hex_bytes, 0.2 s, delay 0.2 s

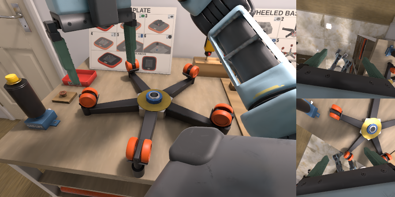R -83 129 251, 0 100 -1, 76 1 65, 110. L -438 91 -78, 0 100 1, 21 -1 98, 110. Base. Head -52 40. Camera 366, 0 65 76, 100 0 0

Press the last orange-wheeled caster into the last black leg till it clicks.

done
